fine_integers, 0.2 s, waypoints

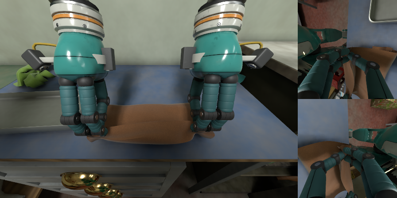R 301 -97 879, -46 -1 -89, -89 0 46, 0, tips 0 -14 143, 12 -2 144, -12 -3 144. L 296 95 879, -45 0 -89, 89 0 -45, 0, tips 0 9 145, 12 -3 143, -12 -1 147. Base. Head 0 43. Camera 191 0 1048, 73 0 -68, 0 -100 0
30080,-9703,87927,19535,-19454,-4751,0,0,-1441,14326,1152,-220,14394,-1152,-260,14443,29562,9506,87906,-19560,-19663,4693,0,0,854,14499,1151,-272,14295,-1151,-81,14659,0,0,0,25,7494

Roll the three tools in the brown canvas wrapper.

28322,-9721,86551,19519,-19450,-4765,0,0,-30,13664,1151,-1164,13862,-1151,-1429,13811,27846,9515,86596,-19542,-19637,4727,0,0,-1104,13425,1151,456,13918,-1151,1682,13716,-60,1,-2,164,7338
